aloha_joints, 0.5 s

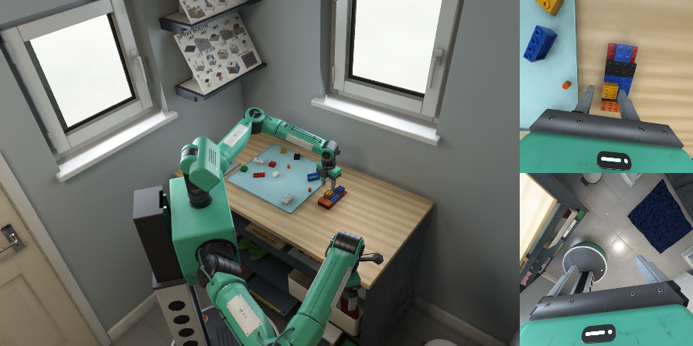R joints 133 71 -115 121 -71 97 -132, 447 -367 272, 0 0 -100, 0 -100 0, 110. L joints 102 49 -116 89 99 -74 70, 641 341 75, 0 0 -100, 54 -84 0, 45. Torso joints 614. Base. Camera 123 -1094 1374, 11 78 -62, 98 -20 -8
[1.788, 0.858, -2.020, 1.558, 1.720, -1.290, 1.223, 0.41, 2.322, 1.245, -2.003, 2.103, -1.231, 1.701, -2.312, 1.00, 0.614, 0.000, 0.000, 0.000]

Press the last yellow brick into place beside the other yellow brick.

[1.767, 0.932, -2.010, 1.318, 1.760, -1.330, 0.560, 0.41, 2.324, 1.245, -2.002, 2.102, -1.229, 1.703, -2.313, 1.00, 0.612, 0.000, 0.000, 0.000]
